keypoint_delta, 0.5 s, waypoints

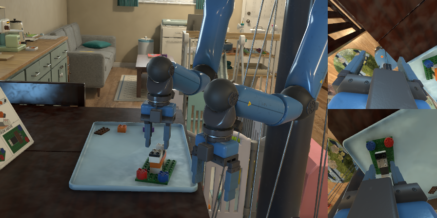R -1 444 1100, 0 100 -1, -98 0 19, 44. L 135 446 849, 0 100 0, -64 0 77, 94. Base. Camera 547, 1 29 96, 100 -4 0

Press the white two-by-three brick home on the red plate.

R500502499464501508535501495 L500501499 B500500500
